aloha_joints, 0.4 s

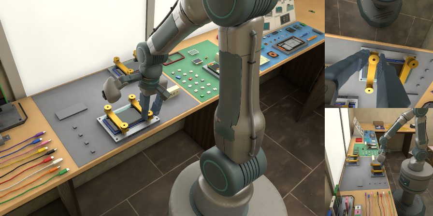R joints 27 10 132 6 39 0, 368 -152 56, 2 6 -100, 51 86 6, 25. Torso joints 38. Base. Camera 22 474 760, 30 -67 -68, -88 -47 6
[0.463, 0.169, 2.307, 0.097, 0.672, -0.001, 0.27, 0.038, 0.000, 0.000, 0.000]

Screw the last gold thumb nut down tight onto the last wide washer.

[0.457, 0.162, 2.313, 0.062, 0.619, 0.898, 0.17, 0.038, 0.000, 0.000, 0.000]
